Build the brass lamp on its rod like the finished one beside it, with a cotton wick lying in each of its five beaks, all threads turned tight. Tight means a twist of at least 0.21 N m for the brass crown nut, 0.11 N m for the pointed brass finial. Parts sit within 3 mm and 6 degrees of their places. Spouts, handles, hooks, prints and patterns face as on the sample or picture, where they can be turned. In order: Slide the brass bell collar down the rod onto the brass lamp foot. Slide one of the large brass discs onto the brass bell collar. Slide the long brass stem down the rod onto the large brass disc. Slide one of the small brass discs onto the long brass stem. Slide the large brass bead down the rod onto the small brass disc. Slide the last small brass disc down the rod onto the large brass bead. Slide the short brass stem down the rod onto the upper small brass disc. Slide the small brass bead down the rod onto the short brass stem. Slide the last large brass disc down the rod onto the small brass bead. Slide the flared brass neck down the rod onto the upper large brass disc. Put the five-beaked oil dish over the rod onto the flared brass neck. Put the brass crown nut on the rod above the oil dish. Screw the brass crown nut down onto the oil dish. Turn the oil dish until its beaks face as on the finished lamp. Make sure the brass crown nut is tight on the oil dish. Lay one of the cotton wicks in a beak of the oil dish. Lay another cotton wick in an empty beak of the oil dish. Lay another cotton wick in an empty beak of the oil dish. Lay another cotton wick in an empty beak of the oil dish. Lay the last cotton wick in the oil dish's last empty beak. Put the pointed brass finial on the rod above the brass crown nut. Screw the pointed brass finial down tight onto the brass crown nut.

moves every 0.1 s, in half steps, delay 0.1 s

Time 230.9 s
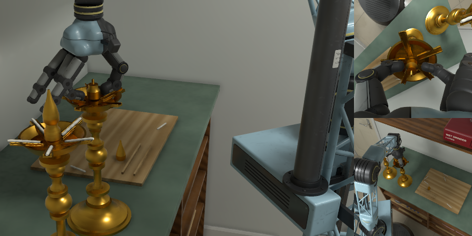C525 R456603503500600500423501437039t500467657i530623659m500530660r470625657e559484517

hold
hold
Rt500501500i500502498
Rt500504500m500496500
Rt500508500m500493500
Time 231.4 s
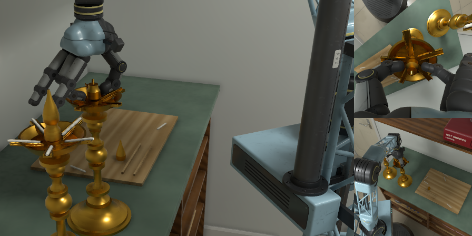C525 R456603503500600500427501432039t500468657i530623659m500530660r470625657e559484518

Rt500511500m500490500
Rt500499500m500499500
Rt500501498i500501499m500496497r500497503
Rt500506496i500497502m500489493r500494505
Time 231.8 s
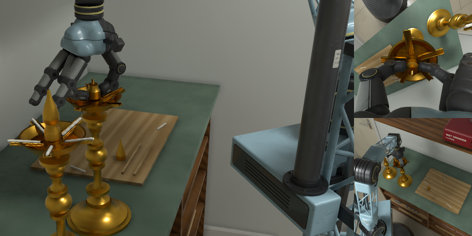C525 R456603504500600500427501432028t500473658i530622659m500524660r470624657e560484518

Rt500512494i500494505m500481490r500493506
Ri500492506r500492506
R501498499500508500500t500514494i500494504m500481491r500492506
R501498499500520500500i500496503m500481492r500492506
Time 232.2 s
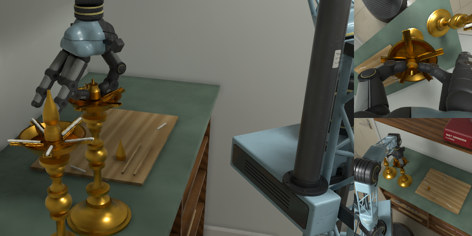C525 R456603503500600500427501432023t500474657i530614666m500520657r470618663e559484518

R501498499500540500500t500514494i500499501r500492505
R501498499500558500500m500481491r500492505
R501498499500572500500r500492505
R500498497500582500500r500492505
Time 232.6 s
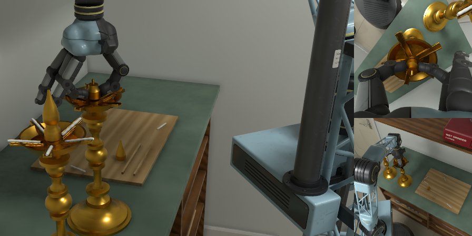C525 R456603503500600500408500460023t500474657i530608670m500521658r470607670e560484516

R500498497500586500500i500499500r500492505
R500498497500586500500
R500498497500586500500
R500498497500588500500i500495503
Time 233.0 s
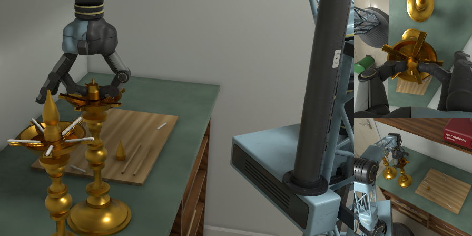C525 R456603504500600500401500514023t500474657i530607671m500521658r470599675e560484514

R500498497500588500500i500493504
R501498496500586500500
R500498494500586500500
R499498496500586500500
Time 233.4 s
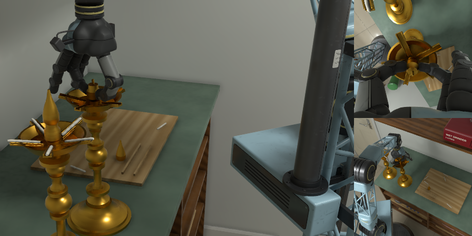C525 R456603504500600500434500575023t500475657i530601674m500521659r470598676e560483511

R499498496500586500500i500498501m500480490
R499498496500586500500
R499498496500588500500
R499498496500588500500
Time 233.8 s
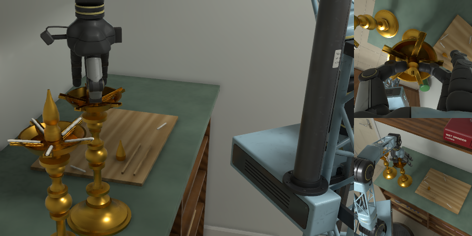C525 R456603504500600500492500600023t500475657i530599675m500521659r470598676e560483509

R499498496500586500500
R499498496499586501500
R499498496499586501500
R499498496500580500500
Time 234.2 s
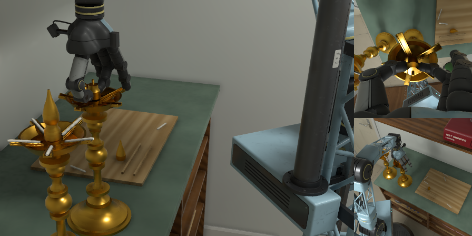C525 R456603504500600501546499589023t500475657i530599675m500522659r470598676e561483508

R497498497499572499500
R497498497499556501500
R497498497499538501500
R497498497500520500500
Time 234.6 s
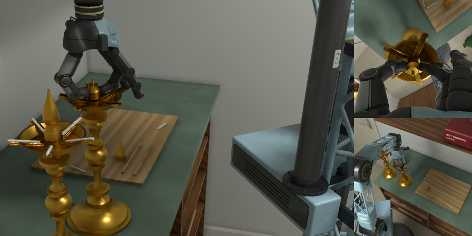C525 R456603504500600500586500551023t500476657i530599675m500522659r470598676e560483506

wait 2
Rt500510495i500499500m500483492
Rt500504498m500493497
R497498497499496501500t500499500i500501500m500499500
R497498497500494500500i500501500m500499500
